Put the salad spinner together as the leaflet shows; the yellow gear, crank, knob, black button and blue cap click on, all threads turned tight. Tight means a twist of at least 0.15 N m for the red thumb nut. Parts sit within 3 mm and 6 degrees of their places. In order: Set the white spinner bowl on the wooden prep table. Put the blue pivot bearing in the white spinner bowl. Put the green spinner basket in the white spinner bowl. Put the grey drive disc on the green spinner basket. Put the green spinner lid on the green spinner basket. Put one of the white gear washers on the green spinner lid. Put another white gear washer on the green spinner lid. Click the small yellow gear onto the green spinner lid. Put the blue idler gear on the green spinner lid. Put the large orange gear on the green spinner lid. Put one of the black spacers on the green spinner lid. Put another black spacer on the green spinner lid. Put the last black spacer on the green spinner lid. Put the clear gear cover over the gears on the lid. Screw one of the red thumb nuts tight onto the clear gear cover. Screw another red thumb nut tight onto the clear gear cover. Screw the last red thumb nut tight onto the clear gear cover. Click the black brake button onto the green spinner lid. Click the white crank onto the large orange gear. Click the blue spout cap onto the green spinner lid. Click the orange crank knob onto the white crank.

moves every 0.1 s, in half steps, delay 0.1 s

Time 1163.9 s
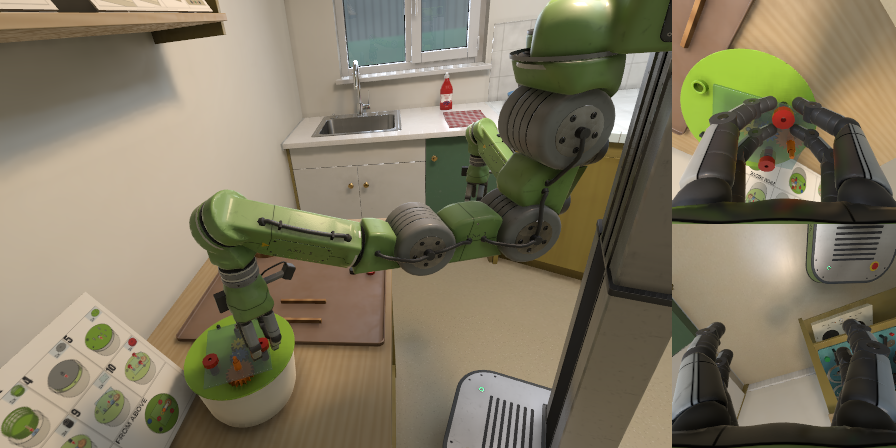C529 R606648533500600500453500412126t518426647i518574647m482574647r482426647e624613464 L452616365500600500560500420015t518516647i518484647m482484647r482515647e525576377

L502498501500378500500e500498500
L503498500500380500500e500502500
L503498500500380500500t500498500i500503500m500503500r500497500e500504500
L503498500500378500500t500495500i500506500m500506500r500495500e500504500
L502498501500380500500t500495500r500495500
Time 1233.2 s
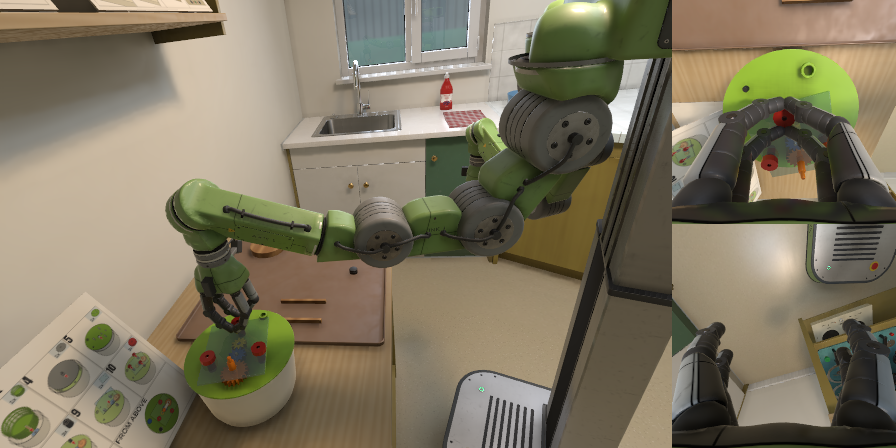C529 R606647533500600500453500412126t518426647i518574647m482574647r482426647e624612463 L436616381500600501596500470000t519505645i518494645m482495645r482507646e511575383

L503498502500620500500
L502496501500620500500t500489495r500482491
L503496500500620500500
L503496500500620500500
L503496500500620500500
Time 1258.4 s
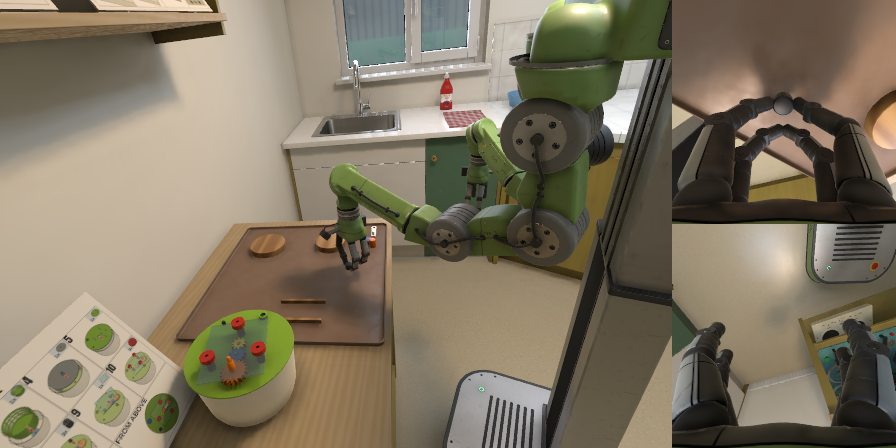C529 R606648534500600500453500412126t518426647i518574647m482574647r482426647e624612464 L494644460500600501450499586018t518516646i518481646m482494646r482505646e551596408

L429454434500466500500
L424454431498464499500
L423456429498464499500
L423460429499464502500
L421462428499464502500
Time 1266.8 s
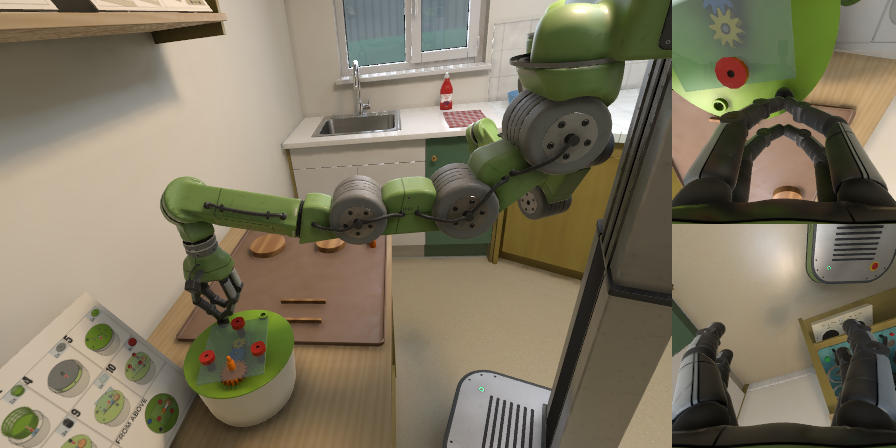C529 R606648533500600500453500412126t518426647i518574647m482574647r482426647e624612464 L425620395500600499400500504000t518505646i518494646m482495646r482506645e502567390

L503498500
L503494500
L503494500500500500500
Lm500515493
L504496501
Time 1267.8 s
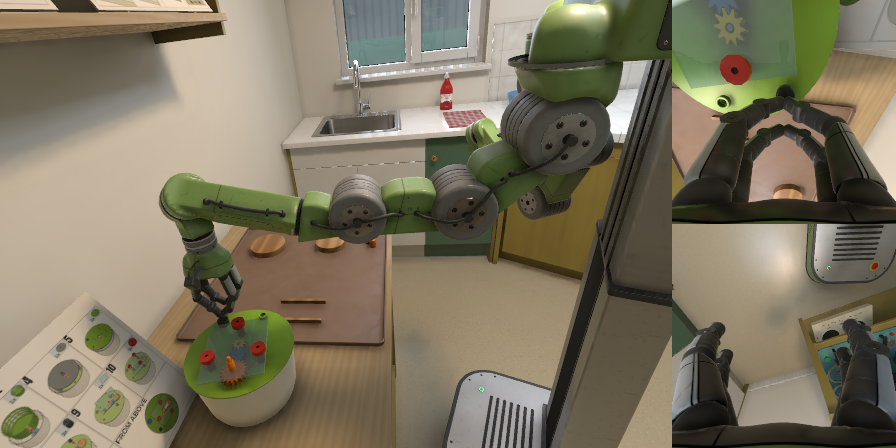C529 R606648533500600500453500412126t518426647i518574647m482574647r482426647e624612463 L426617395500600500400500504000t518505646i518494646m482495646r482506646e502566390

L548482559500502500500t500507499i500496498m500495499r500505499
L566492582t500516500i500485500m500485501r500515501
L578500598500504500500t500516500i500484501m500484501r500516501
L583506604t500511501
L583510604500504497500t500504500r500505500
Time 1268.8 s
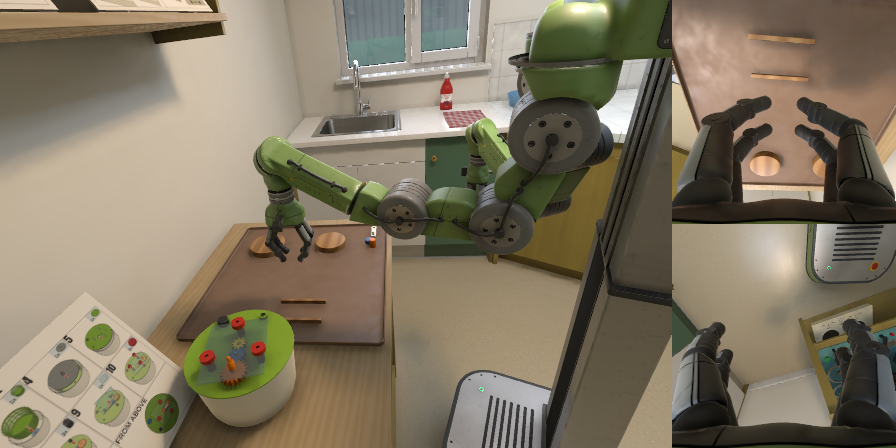C529 R606647534500600500453500412126t518426647i518574647m482574647r482426647e624612464 L460619442499600499400499510027t518521646i518478647m482478646r482521646e526578408

L582522601501504498500e536520539
L580522602501504498500e531518542
L578524601501504498500
L578526601
L578526601501504498500
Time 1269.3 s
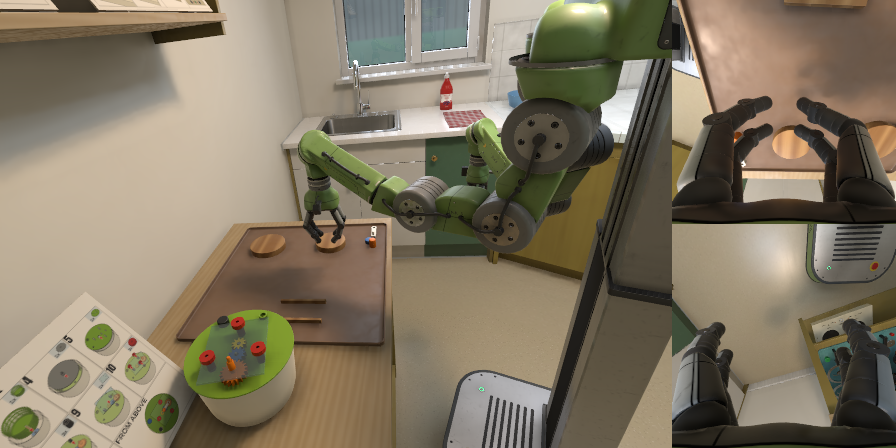C529 R606648533500600500453500412126t518426647i518574647m482574647r482426647e624612464 L481625469500600499401500513026t518521646i518479647m482479646r482521646e536583419

L579526599
L579528599503504500500
L579532599503504500500
L576534597503504500500
L568536586
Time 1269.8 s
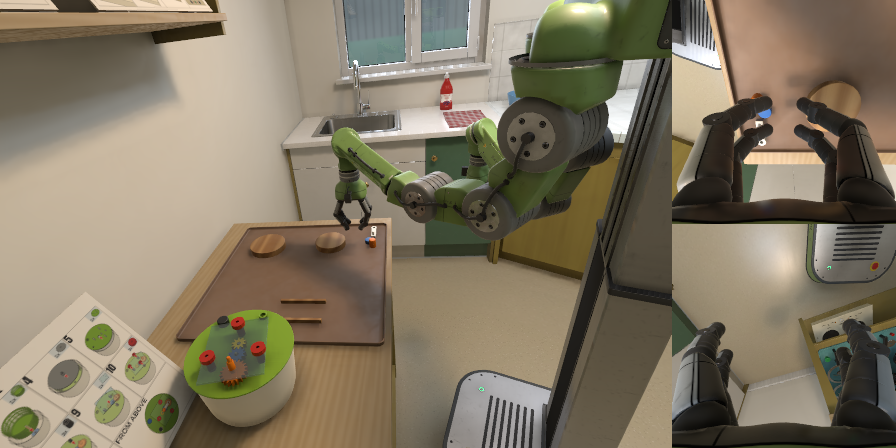C529 R606648534500600500453500412126t518426647i518574647m482574647r482426647e624612464 L501633495500600499401500516026t518521646i518479647m482479646r482521646e542586432

L561534576
L547532558
L536530543
L520526524
L510518510502502501500
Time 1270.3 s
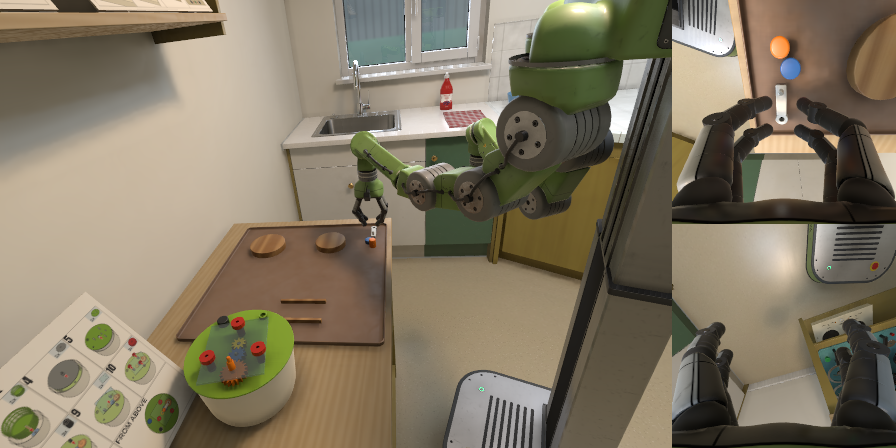C529 R606648534500600500453500412126t518426647i518574647m482574647r482426647e624612463 L514642512500600499401500517026t518521646i518479647m482479646r482521646e547585443

L502508501
hold
hold
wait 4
L499500494
L497500493
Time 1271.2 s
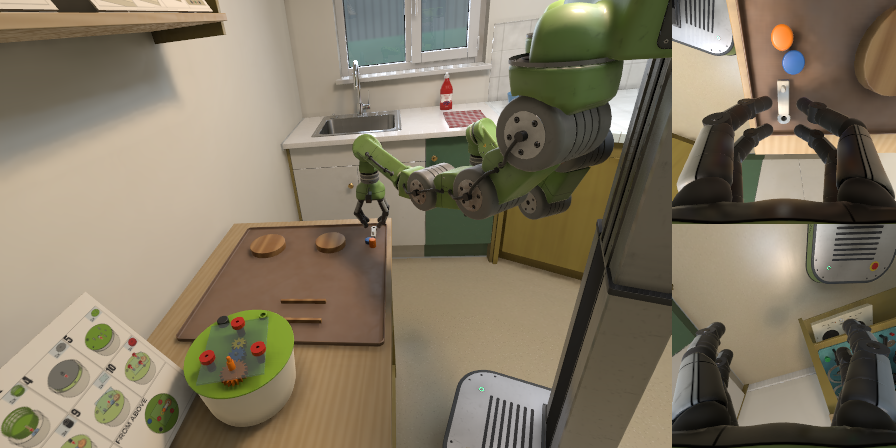C529 R606648534500600500453500412126t518426647i518574647m482574647r482426647e624612464 L514644513500600500402500518026t518521646i518479647m482479646r482521646e548585444

hold
hold
hold
L501508498500496500500
L503518500501494498500
L504526498501494498500
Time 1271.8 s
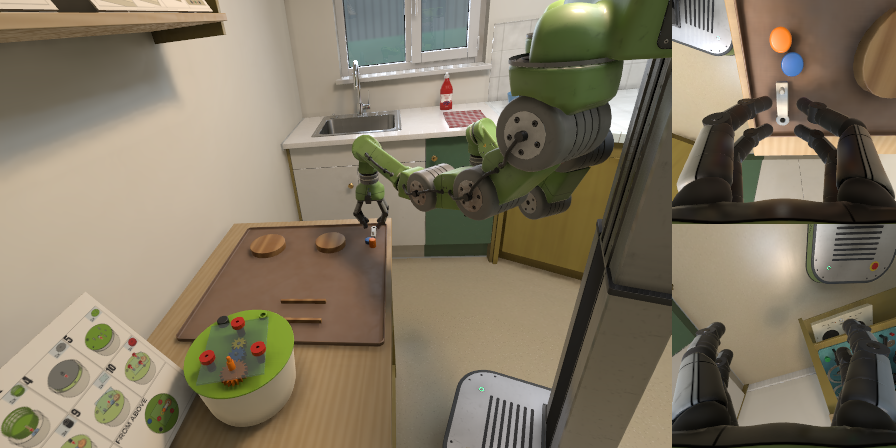C529 R606648534500600500453500412126t518426647i518574647m482574647r482426647e624612463 L514645513500600500401500517026t518521646i518479647m482479646r482521646e548586444

L503528500502496501500
L501524498
L501514498
L501506498
hold
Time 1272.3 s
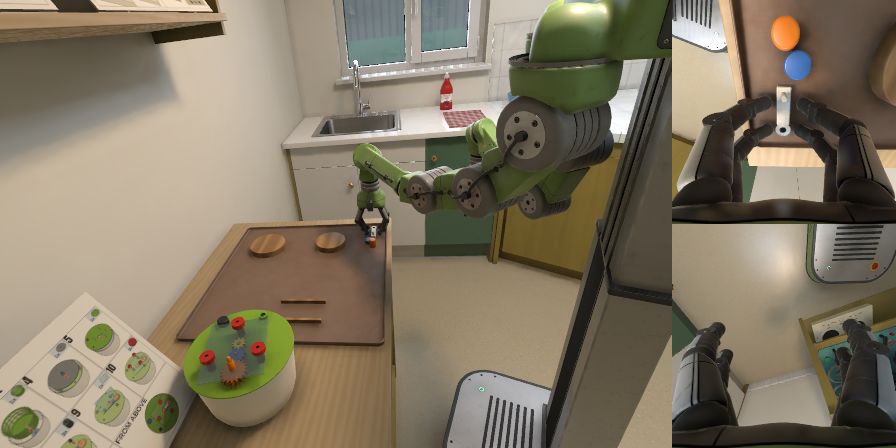C529 R606648534500600500453500412126t518426647i518574647m482574647r482426647e624612463 L514651513500600500401500514026t518521646i518479647m482479646r482521646e548587444

hold
Lt500498500i500503500m500502500r500498500
Lt500496500i500505500m500504500r500496500
Lt500496500i500505500m500504500
Lt500496500i500505500m500504500r500496500
Lt500496500i500505500m500504500r500496500
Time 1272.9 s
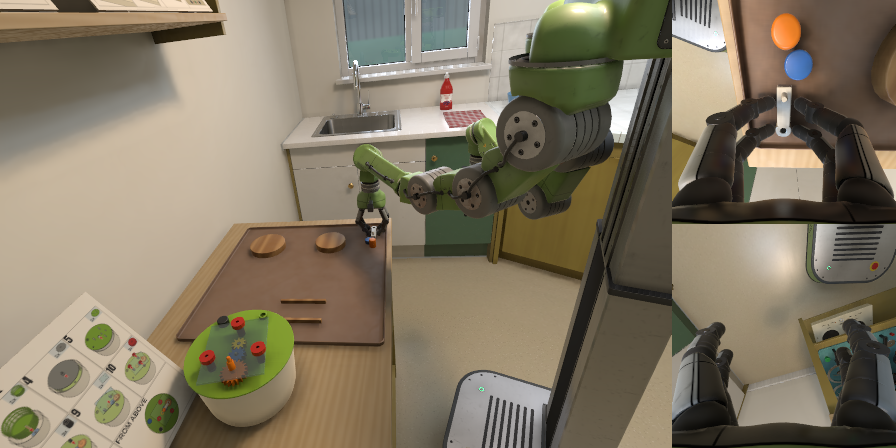C529 R606648534500600500453500412126t518426647i518574647m482574647r482426647e624612463 L514651513500600500401500514019t518518646i518483647m482482646r482518646e548588444

Lt500496500i500505500m500500501r500501500
Lt501500500i500501500m500501500r500499500
Lt500493497i500511495m500512495r500488496
Lt500486493i500522489m500523489r500477490
Lt500480490i500529484m500529485r500471485
Li500527486
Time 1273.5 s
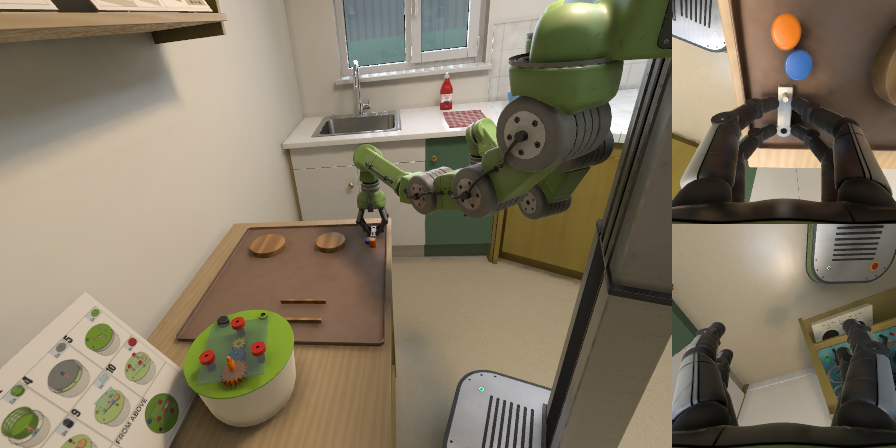C529 R606648534500600500453500412126t518426647i518574647m482574647r482426647e624612464 L514651513500600500401500514011t518514646i518487646m482485646r482516646e548588444

hold
Lr500473486
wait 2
L501488496501498498500
L499474492
L492460480500496500500
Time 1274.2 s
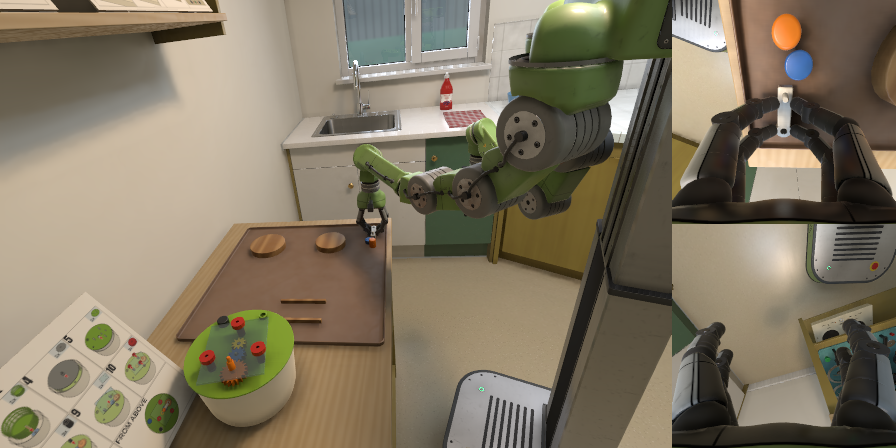C529 R606648534500600500453500412126t518426647i518574647m482574647r482426647e624612463 L514651513500600500401500513010t519513645i518488646m482485646r482515646e548588443

L484452464500492500500
L477452446500476500500
L472454433498458499500
L466460424498446499500
L461460418498440499500
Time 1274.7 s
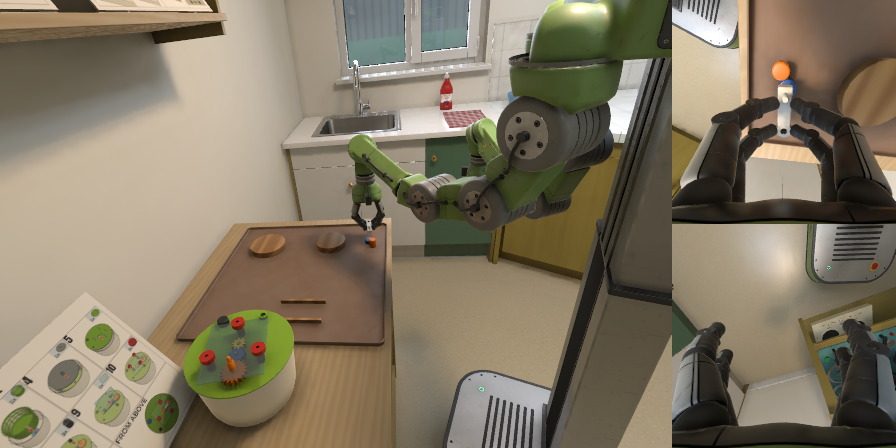C529 R606648534500600500453500412126t518426647i518574647m482574647r482426647e624612463 L510640503500600501400500497010t519513645i518488646m482485646r482515646e547590436

L460464415498438499500
L462466413498438499500
Re500502500 L462470413498440499500e493492455
L462472413498440499500
L460472412497438500500
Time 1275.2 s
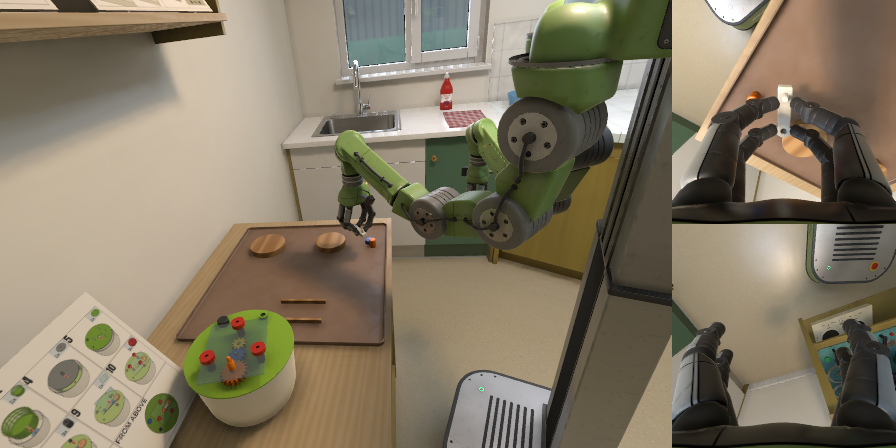C529 R606648534500600500453500412126t518426647i518574647m482574647r482426647e624612464 L500630482500600502416501446010t519513645i518488646m482485646r482515646e545592424

L460474412496438499500
L460474412498438499500
L458476411498440499500
L459476409498440499500
L461476410498438499500
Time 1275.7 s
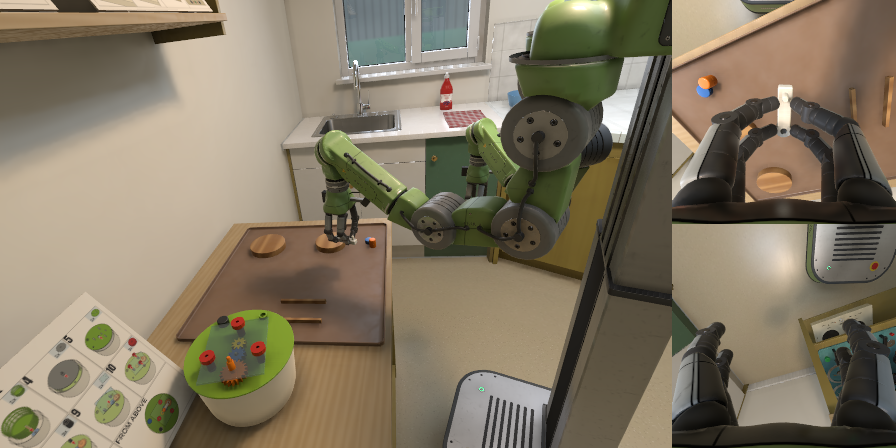C529 R606648534500600500453500412126t518426647i518574647m482574647r482426647e624612464 L489624460499600501456501410010t519513645i518488646m482485646r482515646e544590412

L461478410498438499500
L460478412498440499500
L460478412497440500500
L460478412497440500500
L462480413498440499500
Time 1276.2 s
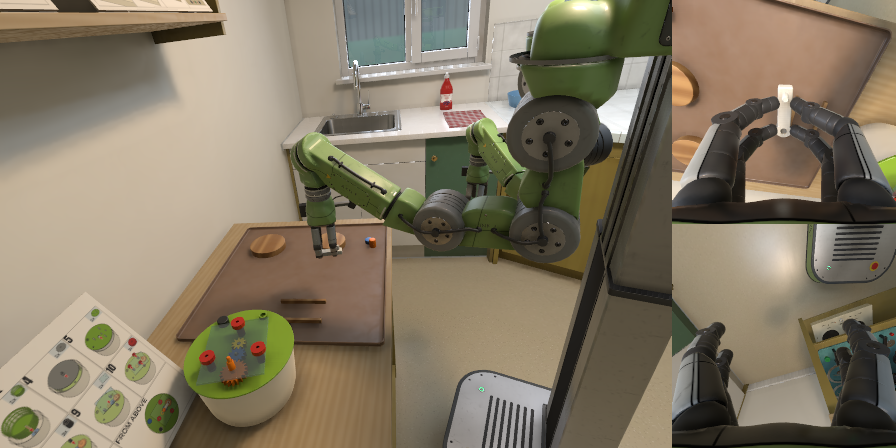C529 R606648533500600500453500412126t518426647i518574647m482574647r482426647e624612464 L479618437500600501510501400010t519513645i518488646m482485646r482515646e542584403

L462480413500440500500
L460480412499440502500
L460480412499440502500
L460482412499440502500
L460482412500440500500
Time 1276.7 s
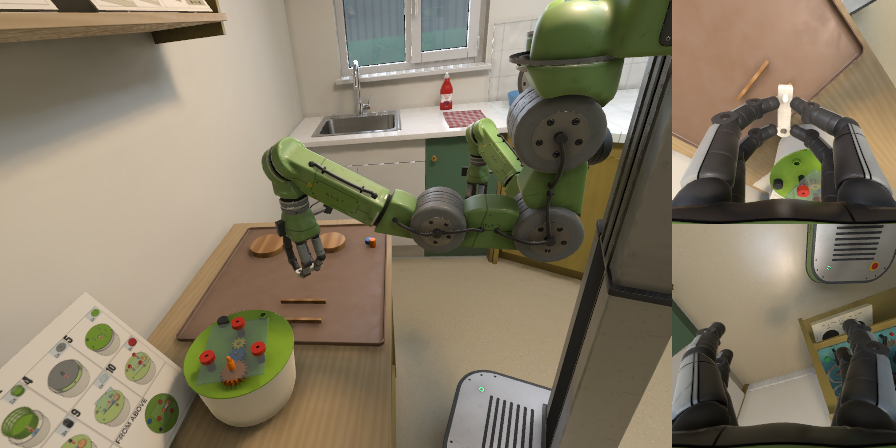C529 R606648533500600500453500412126t518426647i518574647m482574647r482426647e624612464 L468613414500600500560500420010t519513645i518488646m482485646r482515646e538579395

L463484412498440499500
L462482413497442500500
L462484413499442502500
L460484412499440502500
L461486410499440502500
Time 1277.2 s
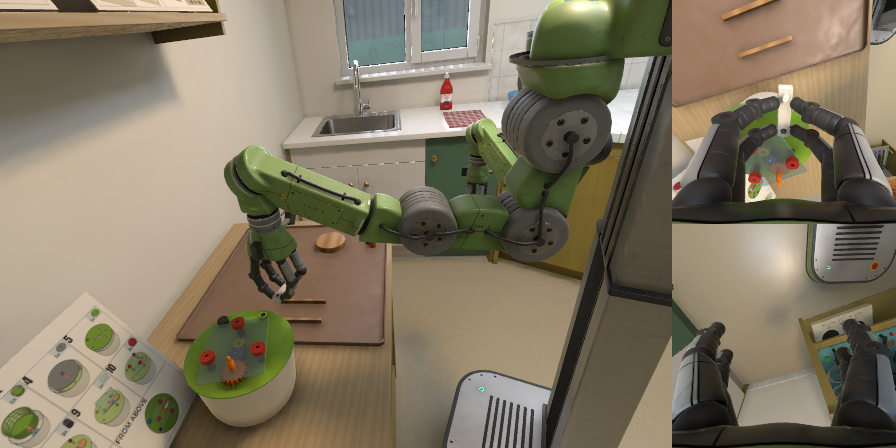C529 R606648533500600500453500412126t518426647i518574647m482574647r482426647e624612464 L458609391500600500592500462010t519513645i518488646m482485646r482515646e529574387

L462486413499444502500
L465488415499458502500
L464490420499474502500
L469496431499488502500
L477498444
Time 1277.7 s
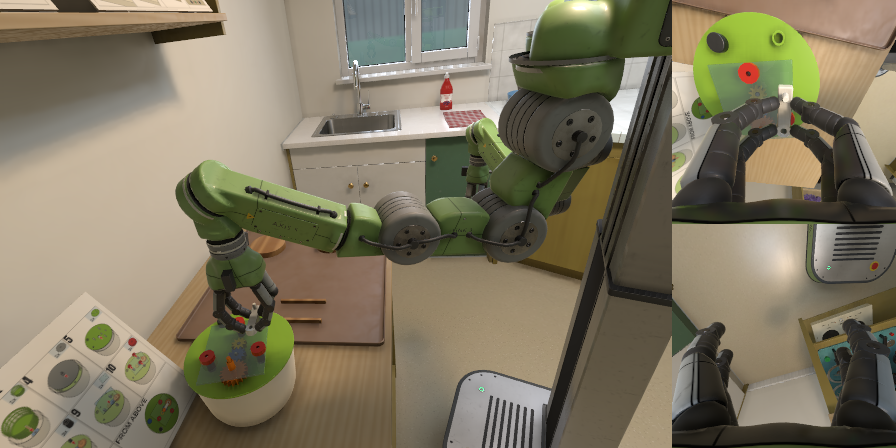C529 R606648533500600500453500412126t518426647i518574647m482574647r482426647e624612464 L448606369501600500600499504010t519513645i518488646m482485646r482515646e519571378

L485502462
L494504481
L499504494
hold
hold
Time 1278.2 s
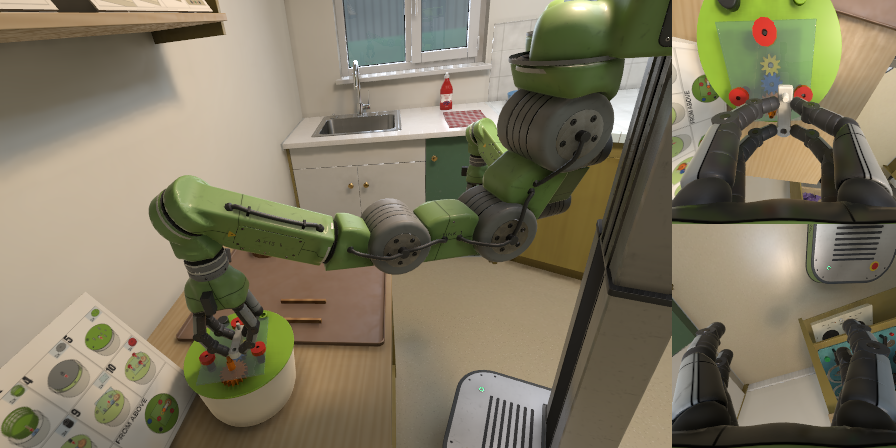C529 R606648533500600500453500412126t518426647i518574647m482574647r482426647e624612464 L443608360501600500600499505010t519513645i518488646m482485646r482515646e515571373

hold
L503498500
hold
L504498501
L505496504
hold
